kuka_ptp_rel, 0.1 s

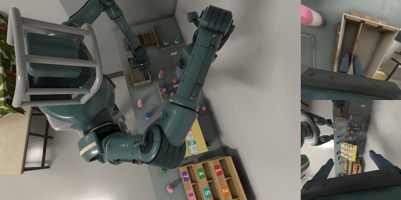R joints 152 20 -125 74 145 -101 125, 426 -136 1399, -1 0 -100, 99 10 -1, 110. L joints 81 39 -126 107 -113 54 -24, 365 183 832, 0 0 -100, -98 20 0, 13. Torso joints 502. Base. Camera 171 -325 1973, 12 25 -96, 89 -46 0

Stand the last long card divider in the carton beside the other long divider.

L: PTP_REL {A1 0.82, A2 0.53, A3 0.20, A4 0.97, A5 0.48, A6 0.64, A7 -0.10}
